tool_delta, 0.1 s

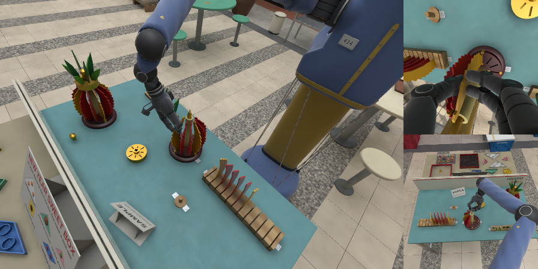R -29 623 561, 41 91 -9, -56 33 76, 0, tips 0 -20 177, 15 1 170, -15 1 170. Base. Camera 813, 10 76 65, 99 -13 0

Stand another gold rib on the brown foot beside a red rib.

R500500502t500509497i500494496m500494497 B500500500
